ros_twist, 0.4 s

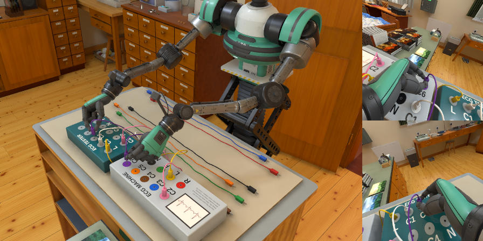R 758 -176 926, 45 58 -68, 78 -63 -1, 1, tips 18 35 124, 16 57 125, 7 45 63, -10 43 56, -22 42 51. L 761 48 936, 45 -60 -65, -80 -60 0, 0, tips 15 -37 124, 16 -59 125, 7 -45 63, -10 -43 56, -22 -41 51. Camera 1235 738 1613, -60 -58 -55, -70 71 2

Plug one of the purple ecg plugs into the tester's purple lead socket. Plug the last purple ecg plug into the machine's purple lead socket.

right_twist: {linear: {x: 0.001, y: -0.002, z: -0.024}, angular: {x: 0.00, y: 0.00, z: 0.00}}
right_gripper: {position: 0.000}
right_thumb: {thumb_x: -0.003, thumb_y: 0.000, thumb_z: -0.002}
right_index: {index_x: 0.000, index_y: 0.000, index_z: 0.000}
right_middle: {middle_x: 0.000, middle_y: 0.000, middle_z: 0.000}
right_ring: {ring_x: 0.000, ring_y: 0.000, ring_z: 0.000}
right_little: {little_x: 0.000, little_y: 0.000, little_z: 0.000}
left_twist: {linear: {x: -0.002, y: 0.001, z: -0.026}, angular: {x: 0.00, y: 0.00, z: 0.00}}
left_gripper: {position: 0.000}
left_thumb: {thumb_x: 0.000, thumb_y: 0.000, thumb_z: 0.000}
left_index: {index_x: 0.000, index_y: 0.000, index_z: 0.000}
left_middle: {middle_x: 0.000, middle_y: 0.000, middle_z: 0.000}
left_ring: {ring_x: 0.000, ring_y: 0.000, ring_z: 0.000}
left_little: {little_x: 0.000, little_y: 0.000, little_z: 0.000}
